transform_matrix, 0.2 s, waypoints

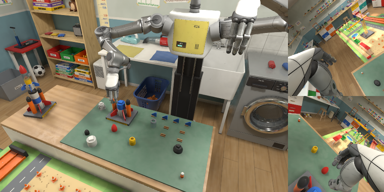R 623 -292 196, 1 1 -100, 97 26 1, 38, tips 14 24 134, 26 78 136, 7 78 136, -11 43 71. L 631 237 595, 0 0 -100, -100 0 0, 104, tips 9 10 133, 25 -112 135, 6 -113 135, -11 -113 131. Base. Camera 1328 197 830, -74 -32 -59, -39 92 -1
right matrix: -0.257 0.966 0.008 0.623 0.966 0.257 0.013 -0.292 0.010 0.011 -1.000 0.196; gripper: 0.038; thumb: 0.014 0.024 0.134; index: 0.026 0.078 0.136; middle: 0.007 0.078 0.136; ring: -0.011 0.043 0.071
left matrix: -0.001 -1.000 -0.001 0.631 -1.000 0.001 0.000 0.237 0.000 0.001 -1.000 0.595; gripper: 0.104; thumb: 0.009 0.010 0.133; index: 0.025 -0.112 0.135; middle: 0.006 -0.113 0.135; ring: -0.011 -0.113 0.131
base: 0.000 0.000 0.000

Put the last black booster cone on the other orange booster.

right matrix: -0.255 0.967 0.020 0.734 0.967 0.255 0.014 -0.376 0.008 0.023 -1.000 0.130; thumb: 0.014 0.023 0.134; ring: -0.011 0.043 0.072
left matrix: -0.001 -1.000 -0.001 0.631 -1.000 0.001 0.000 0.238 0.000 0.001 -1.000 0.595
